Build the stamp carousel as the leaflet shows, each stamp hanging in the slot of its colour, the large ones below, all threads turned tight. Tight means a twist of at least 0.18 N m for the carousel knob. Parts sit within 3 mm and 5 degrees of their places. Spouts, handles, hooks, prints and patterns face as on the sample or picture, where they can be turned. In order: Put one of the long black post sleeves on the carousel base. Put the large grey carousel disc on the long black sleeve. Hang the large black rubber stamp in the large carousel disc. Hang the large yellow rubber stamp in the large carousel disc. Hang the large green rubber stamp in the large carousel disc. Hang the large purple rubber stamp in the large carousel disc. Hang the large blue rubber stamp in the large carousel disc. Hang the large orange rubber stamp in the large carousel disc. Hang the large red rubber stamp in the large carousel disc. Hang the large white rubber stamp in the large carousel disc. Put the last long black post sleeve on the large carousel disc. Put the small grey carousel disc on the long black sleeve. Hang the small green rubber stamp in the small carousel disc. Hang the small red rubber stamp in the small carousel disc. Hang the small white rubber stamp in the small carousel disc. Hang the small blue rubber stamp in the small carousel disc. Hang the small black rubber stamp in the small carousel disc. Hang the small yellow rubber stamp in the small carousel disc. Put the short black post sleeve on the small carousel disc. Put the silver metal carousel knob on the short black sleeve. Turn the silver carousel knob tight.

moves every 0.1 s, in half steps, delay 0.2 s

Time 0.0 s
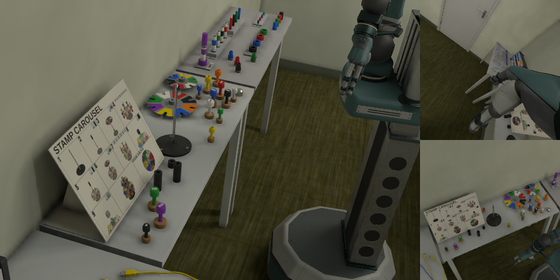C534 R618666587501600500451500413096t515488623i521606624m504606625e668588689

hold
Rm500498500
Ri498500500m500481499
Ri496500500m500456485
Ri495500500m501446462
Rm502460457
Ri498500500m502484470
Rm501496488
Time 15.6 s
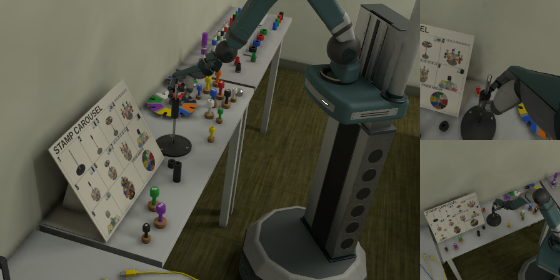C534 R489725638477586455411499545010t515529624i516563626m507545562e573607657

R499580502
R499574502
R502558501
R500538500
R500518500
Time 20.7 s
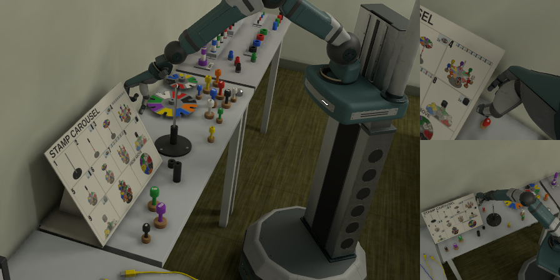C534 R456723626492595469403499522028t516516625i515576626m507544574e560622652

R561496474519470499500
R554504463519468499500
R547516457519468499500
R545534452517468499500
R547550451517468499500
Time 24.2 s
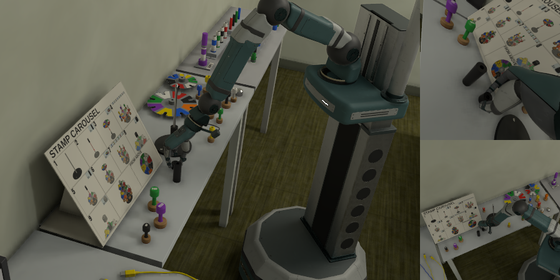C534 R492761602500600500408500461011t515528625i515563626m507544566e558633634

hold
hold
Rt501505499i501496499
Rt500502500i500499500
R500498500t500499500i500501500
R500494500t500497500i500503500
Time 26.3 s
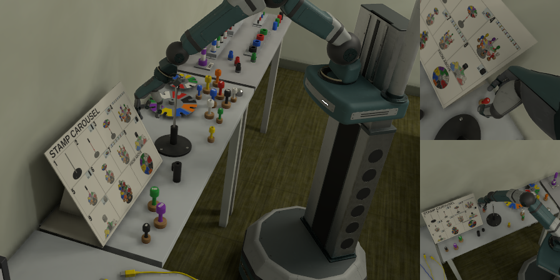C534 R464733629515599493401514495024t515520624i515575626m506543574e556628651

R473546530499508498500
R487526515
R496510505
hold
hold
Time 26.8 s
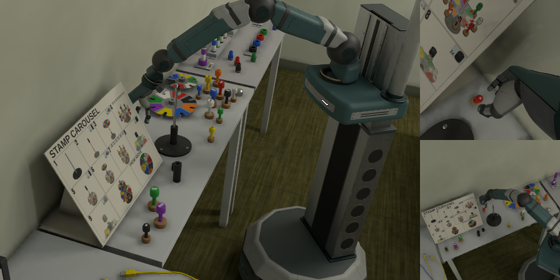C534 R457743636517598491402518502024t515520624i515575626m506543574e550639654

R501514498t500504500i500493499
R501528498
R499538498i500494500
R499538496t500503500i500496500
R501534496t500503500i500496500
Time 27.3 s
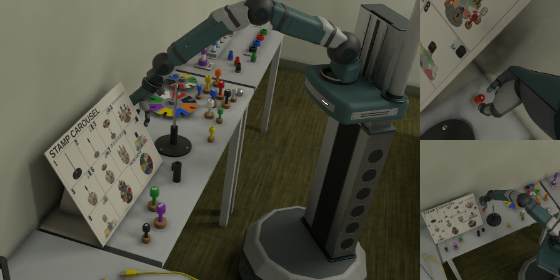C534 R457747636517598491402517502018t515523624i515568625m506543574e549642653

R501526498t500503500i500495500
R500514500t500503500i500495500
Rt500503500i500495500
Rt500504500i500495500
R500500500t500501500i500498499
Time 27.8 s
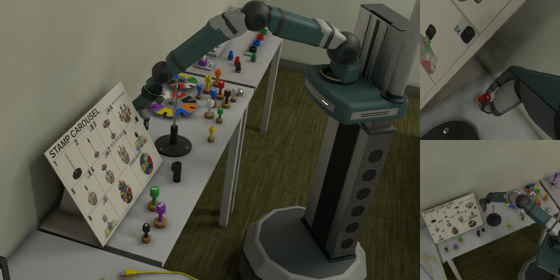C534 R457753635517598491402517502011t515527624i516562626m506543574e548645653

R500496500t500505499i501494498m500500499
R503478505t500509498i501491497m500500497
R509454511500502500500t500510497
R523432529500504500500t501511497i502490497m500500497
R537420546500506500500m500500497
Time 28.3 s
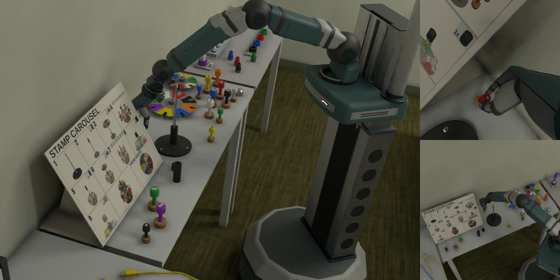C534 R458748636517598491402517502009t515528624i516560625m506544572e549641654

R547424561500510500500m500500497
R551440569501512498500m500500497
R549464564501510498500
R544486558501510498500m500500497
R544510558501510498500
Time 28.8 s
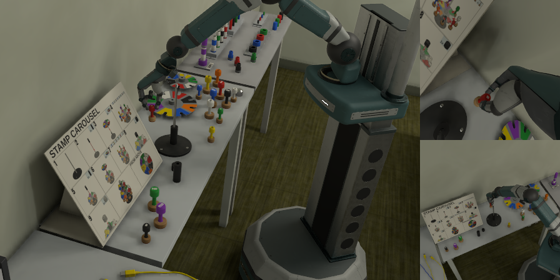C534 R469732651516598489402517510008t515529624i516560625m506544567e559622661

R547530563501510498500m500500497
R548556566500512500500
R545572561500512500500
R533578545500508500500m500501498
R519572528501504498500
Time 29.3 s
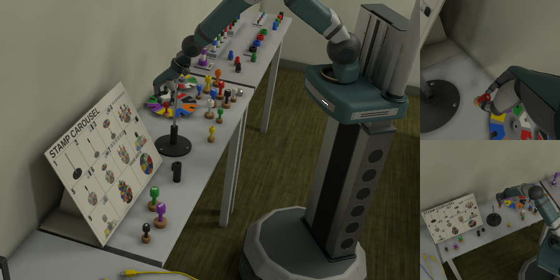C534 R481742666515598488403517520008t515529624i516560625m506544564e561620667

R509552513500502500500
R503528505
hold
R501502502
hold
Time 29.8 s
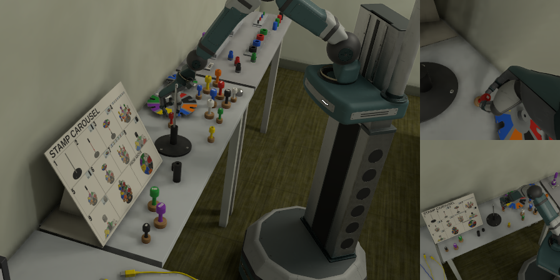C534 R484753669514598488404517522009t515528624i516560625m506545562e557626669

hold
Rt501507499i501492498
R500500500t500502499i500497499
Rt500499500i500501500
R500496500t500497500i500504500
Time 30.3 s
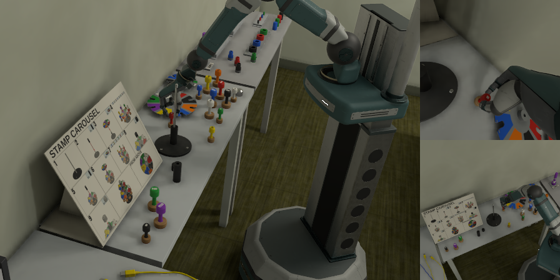C534 R484753670514598488404517522010t515527624i516560625m506545562e557626669

R499480502t500496500i500505500
R500466506500502500500t500486500i500517500m500499505
R503466518498508501500t500490500i499515500m500499506
R506478531496516505500t500494500i499510500m500500506
R506492545493524510500m500500506
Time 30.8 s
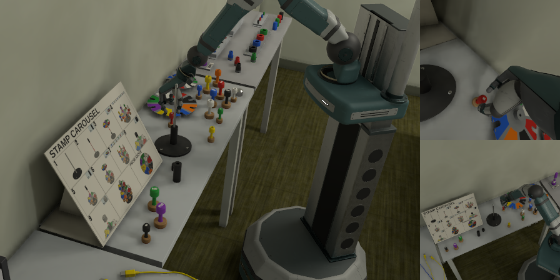C534 R484748671514598487404517524028t515516624i516576626m506544566e559622670

R509506557492528512500m500500506
R510508559490532514500
R511504557489532516500
R510502555489532518500
R510502555489530518500
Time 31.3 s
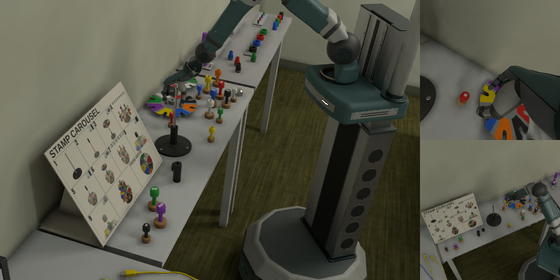C534 R486748684498597477412509547031t515515624i515578626m506544574e561621677

R511504555489530516500
R509506557489530518500
R510506559489530518500
R512506562489530518500
R514502562489530518500
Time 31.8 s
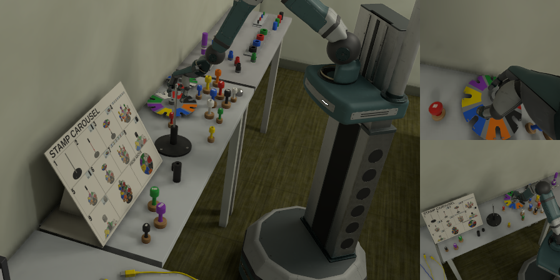C534 R487749698476593471428502569031t515515624i515578626m506544574e562622684

R512502560491526516500
R506506543495518511500
R501512525496510507500
R499510512
hold
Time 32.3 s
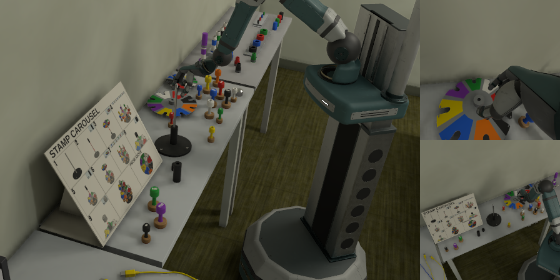C534 R488750710460587471442500582031t515515624i515578626m506544574e562625690

R501500502500500500500
hold
R500500500
hold
R497506497t500505500i500495500
R491518493500498500500
R486530490t500505500i500494500
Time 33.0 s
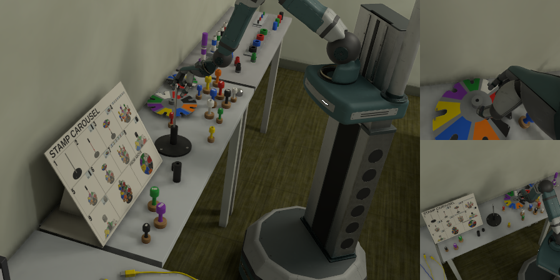C534 R488750710459587471443500582031t515515624i515578626m506544574e561626691

R484534489500496500500t500504500i500494500
R486530490t500503500i500494500
R488526490500498500500t500503500i500494500
R491518493t500504500i500494500
Ri500499499
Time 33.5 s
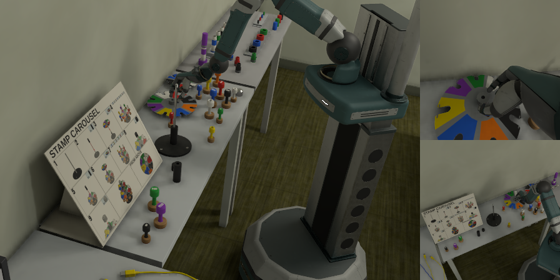C534 R485758708460587470441500581019t515522624i515569626m506544574e557633690

Rt500504500i500500499
Rt500501500i500496499
Rt500504499i501491499m500500498
R498488499t500503499i501492499m500500497
R499468496500498500500i501494499m500500497
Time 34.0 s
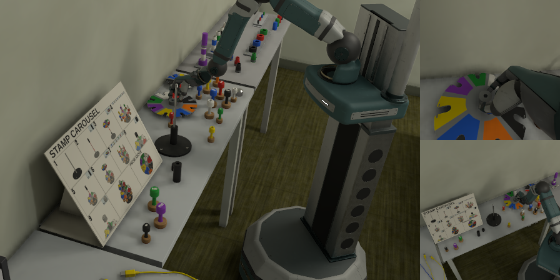C534 R484759707460587470441500581015t516525624i515566625m506544574e556634690

R501440490t500506499m500500497
R502416480500496500500m500500497
R501402467500494500500t501508498i501494498m500500497
R502400457500492500500t502508498i501492498m500500497
R501402452500490500500t502509498i501491498m500500497
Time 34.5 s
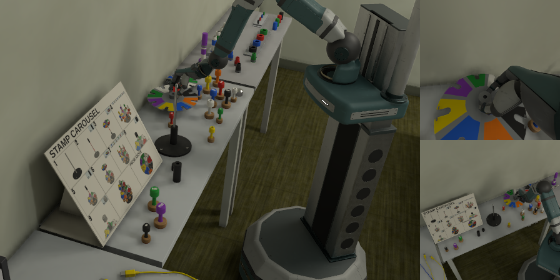C534 R484746705460587470439500579015t515524624i516564625m507544569e563621686

R501406446500490500500t501510498i501490497m500500497
R498408441500490500500m500500497
R499412437500488500500t501511498i501489497
R497412437500488500500i501490498m500501498
R494414432498488499500
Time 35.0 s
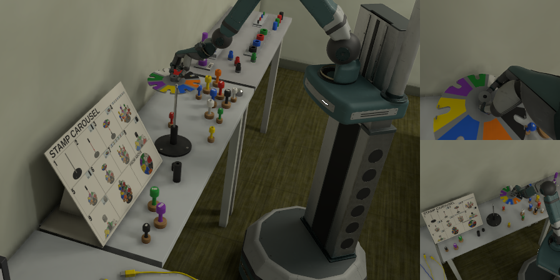C534 R485721691463587467433499574014t515525624i515564625m507544564e577605676

R494420426498486499500
R494426419500484500500
R498436412500482500500
R504448405500482500500
R512462399500480500500
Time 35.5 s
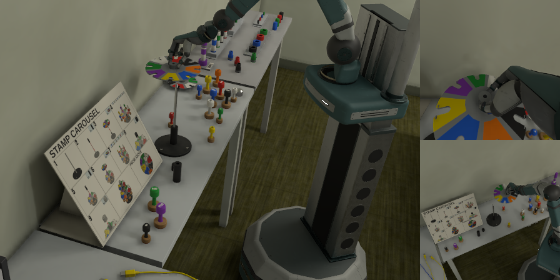C534 R484701673467587462424499565014t516525624i515564626m507545563e589596668

R517470395500480500500
R517478395498480499500
R516484401498480499500
R513498418500484500500
R507510446500490500500
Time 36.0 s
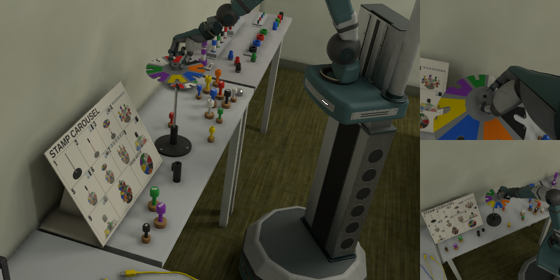C534 R487692648475587457414500550014t516525624i515564626m507545563e596593662

R504514470498494499500
hold
hold
hold
hold
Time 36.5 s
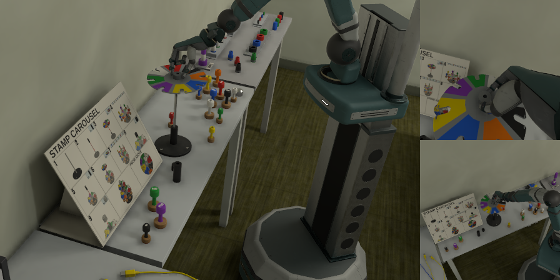C534 R489694638478587455410500544014t516525624i515564626m507545563e595593660

R500502500499500502500
R501504502498502506500
R501506504498502508500
R499508504
R499510502
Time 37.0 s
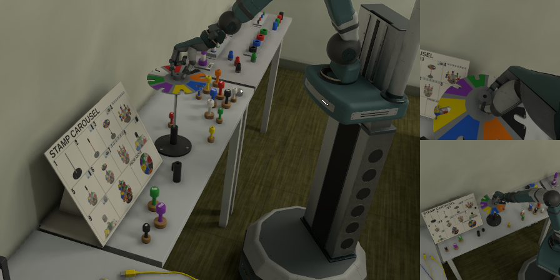C534 R489695638475585455411497545014t516525624i515564626m507545563e594593660

R500510500
R502508501
hold
hold
hold
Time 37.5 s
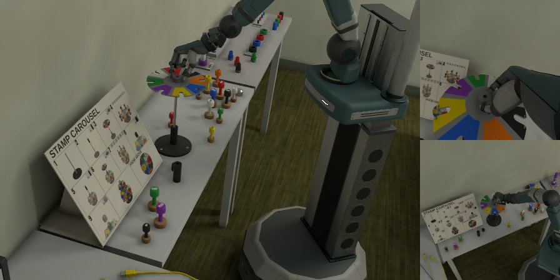C534 R489697638474585455411497545014t516525624i515564626m507545563e593594660

R500518500
R500540500
R500562500
R500574500
R500578500
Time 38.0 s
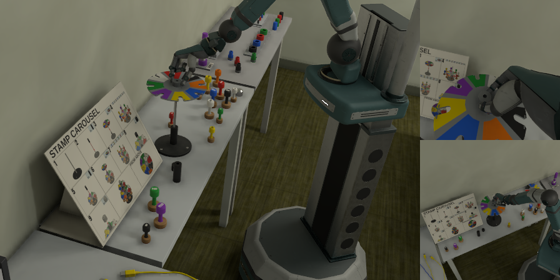C534 R489705638474585455411497545014t516525624i515564626m507545563e588597659

R500580500
R500580500t500510498i502488497
R500578500
R500576500
R502572501
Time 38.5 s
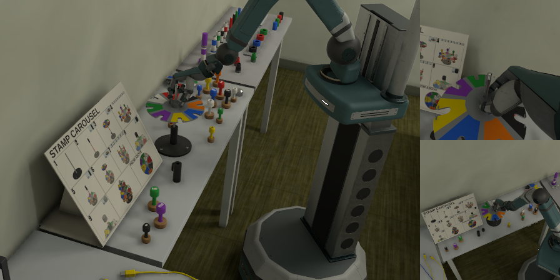C534 R489725638474585455411497545014t515525624i515564626m507545562e573607657

R502558501
R500538500
R500518500
hold
hold
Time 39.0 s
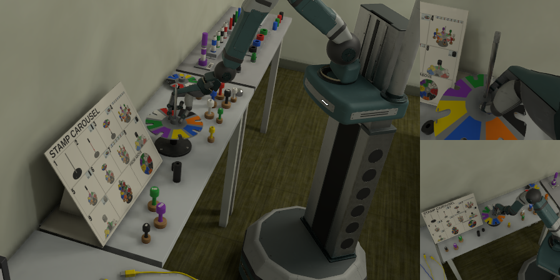C534 R489738638474585454411497545014t514526624i515564626m507545562e565615656

Rt501505499i501494498
R500498500t499500500i500499500
Rt500498500i500502500
R500496500t500496500i500504500
R501494502t501490500i500512499m500500502
R505488505500502500500t501490500i500512499m500499506
R507478512t501496500i500508499
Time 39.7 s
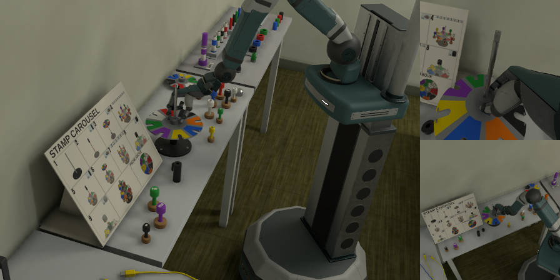C534 R489738638474585455411497545019t514522624i515568626m507545563e565615656

R511470522500504500500i500502500m500500506
R522472539504504499500m499500506
R534480555509502498500
R546494571516500496500i500499500m500499503
R556506582519500493500
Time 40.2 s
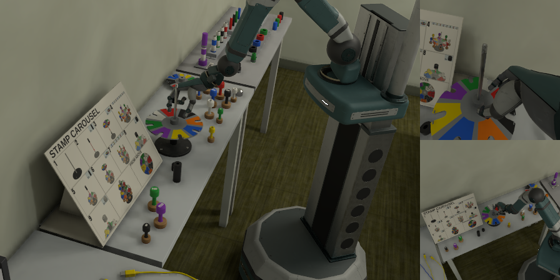C534 R493732645473586457412496547030t515516624i515578625m506544572e571609660

R558508589521500491500m500500501
R557508591521500491500
R557506591519500491500
R557506591519502491500
R557506591518502488500
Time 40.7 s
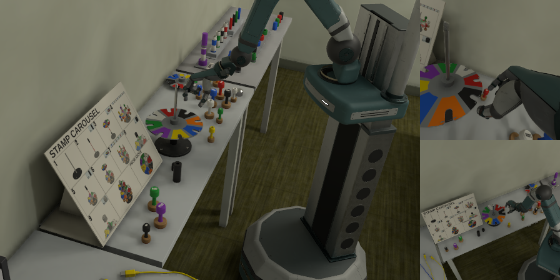C534 R507733666478594472412494547029t515516624i515577625m506544574e576604669

R557508591518504488500
R557510591516504488500
R557510593516504488500
R557510593514506487500
R557508593514506487500
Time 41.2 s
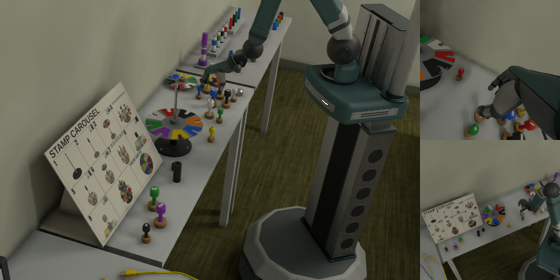C534 R522735690487598487412495548029t515516624i515577625m506544574e582602679

R557506591512506487500
R553504586512506487500
R540510565509504490500
R525516543506502493500
R513512520
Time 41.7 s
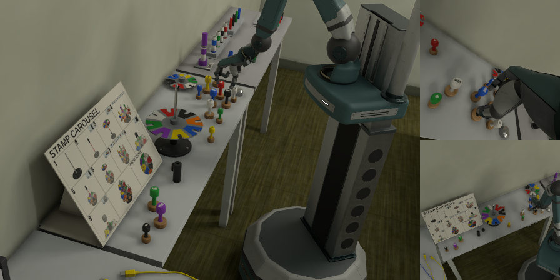C534 R536737712498600498415499552029t515516624i515577625m506544574e587601688

hold
hold
hold
R499514502t500505500i500495500
R499530502
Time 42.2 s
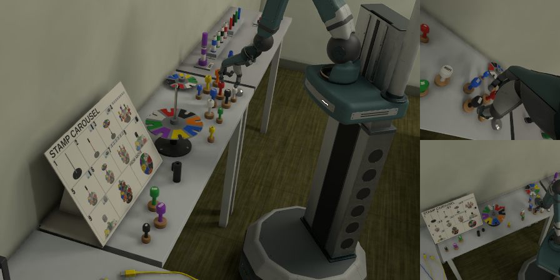C534 R539739716500600500415500553029t515516624i515577625m506544574e586602690

R500538500t500505500i500495500
R500538500t500504500i500495500
R500532500t500504500i500495500
R500526500t500504500i500495500
R500516500t500504500i500495500
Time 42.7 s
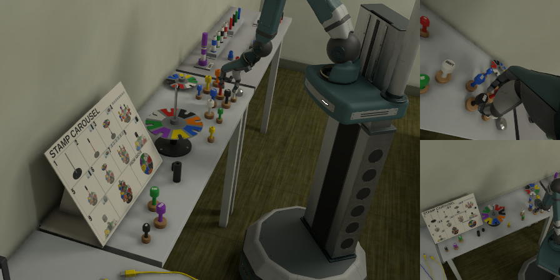C534 R539747716500600500415500553019t515523624i515571625m506544574e579609695

Rt500504500i500495500
Rt500501500i500497500
Rt500503499i500496499m500500499
R500496500t500507498i501492498m500500497
R497480495t501511497i502490497
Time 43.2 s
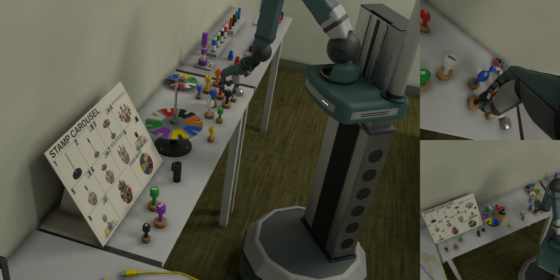C534 R539750716500600500415500553014t515526625i515566626m506544574e578610696

R493458488500496500500m500500497
R485438471500490500500t501511498i501489497m500500497
R476426454500486500500m500500497
R465428438498482499500m500500497
R458438428498478499500
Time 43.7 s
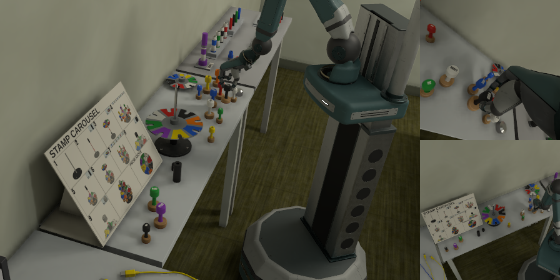C534 R536738710500600501412499548012t515527624i515565625m506544569e586601687

R452454420500474500500m500500497
R447468414500474500500
R441488413498474499500m500500497
R438504410498474499500
R438520412500476500500
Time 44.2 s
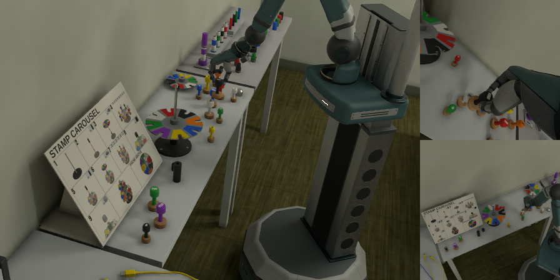C534 R524727691500600500404500527012t515527624i515565625m506544565e590596675

R439528414499478502500m500501498
R438532416499480502500
R442532419499480502500
R454524435500484500500
R467514453498490499500
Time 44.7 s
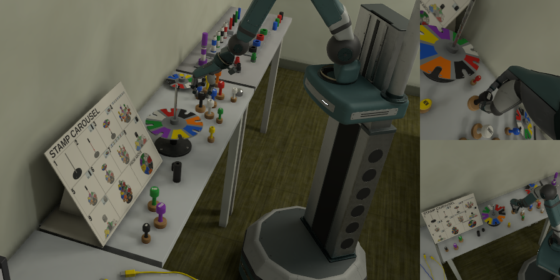C534 R508734670500600501400500507013t515527624i515565625m506545562e578603668

R485506473
hold
R501502498499500502500
hold
R500500500
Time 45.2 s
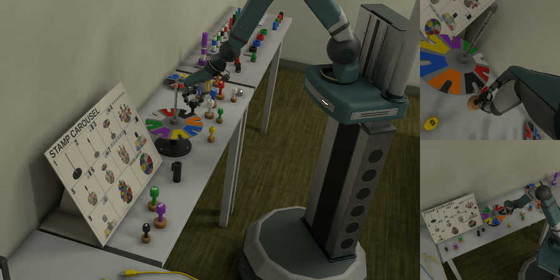C534 R504736664500600500400500503013t515527624i515565625m506545562e574605666

R499500498
R491500487500496500500
R482502474500494500500
R478502467500494500500
R479502465500494500500
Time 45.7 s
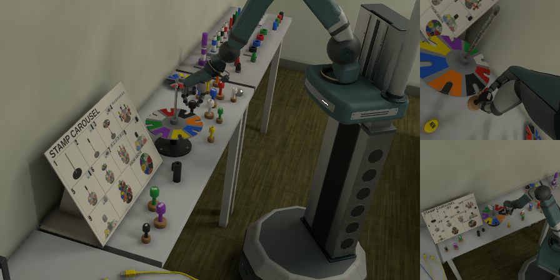C534 R502736661500600500400500501013t515527624i515565625m506545562e573606664

R482502470500494500500
R484502477500494500500
R484502489500498500500
R481502501
R473500509500502500500
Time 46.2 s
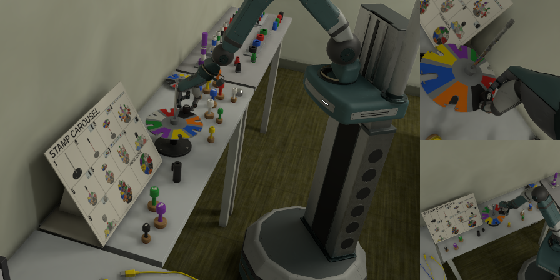C534 R497737655500600500400500496013t515527624i515565625m506545562e571608662

R466500509500502500500
R462500508
R461500506
R460500501
R461500497
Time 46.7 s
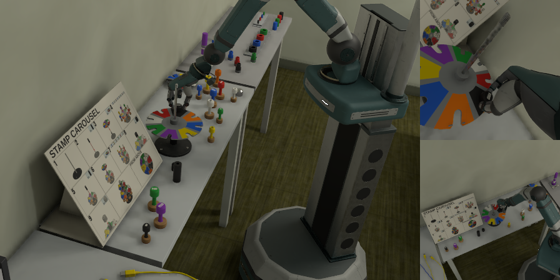C534 R489737657500600500400500497013t515527624i515565625m506545562e567612663

R467498493
R475500493
R483504493
R489508495
R495506496
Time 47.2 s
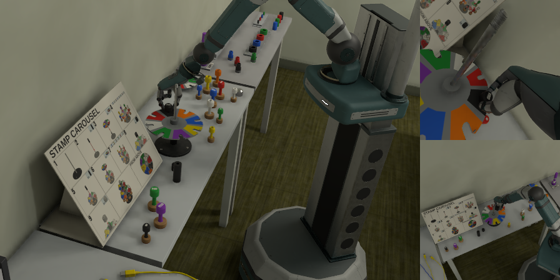C534 R481737656500600500400500497013t515527624i515565625m506545562e564616662

hold
hold
Rt500508498i501492498
R501498498500498500500t500503499i500497499
R501496498t500499500i500501500
R500494500500500500500t500497500i500503500
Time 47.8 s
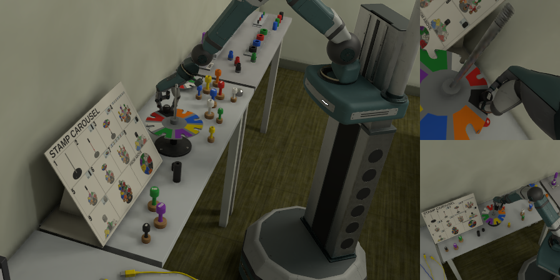C534 R480738655500600500400500497013t515527624i515565625m506545562e564616662

R501482502t500495500i500505500
R503468505t500489500i500512500m500499505
R510468517500504500500t500492500i500509500m500499506
R517478536500508500500t500496500m500500507
R526494563500512500500m500500506
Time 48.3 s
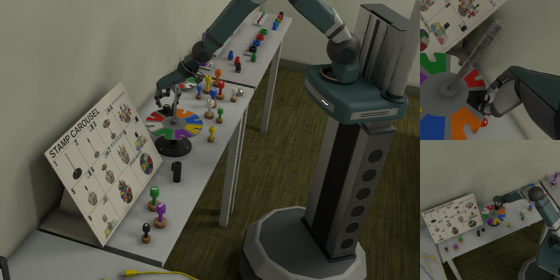C534 R481733656500600500400500497026t515518624i515575625m506544565e567613662

R536506585500516500500m500500505
R541512597500520500500m500500504
R543510599500520500500m500500502
R542508601500520500500
R543506604501522498500
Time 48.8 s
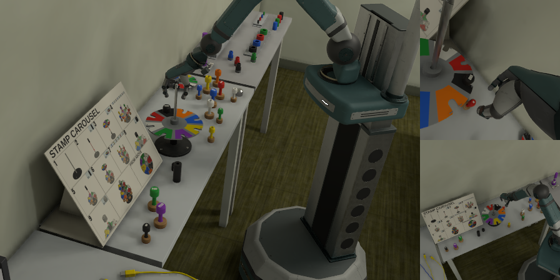C534 R489733674500600499401500511029t515516624i515577625m506544574e570609671

R543504604501522498500
R543502604500522500500
R543504604502522501500
R546508602502522501500
R546508602500522500500
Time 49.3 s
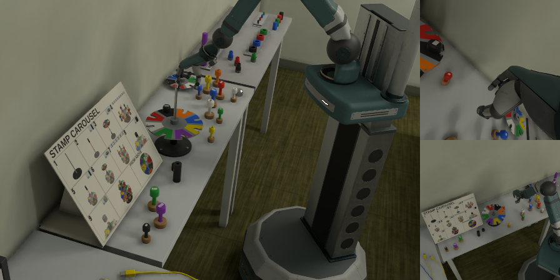C534 R500734700500600499405500530029t515516624i515577625m506544574e575608682

R545508604501524498500
R545508604500524500500
R545506604500522500500
R543504599502522501500
R540506592502520501500
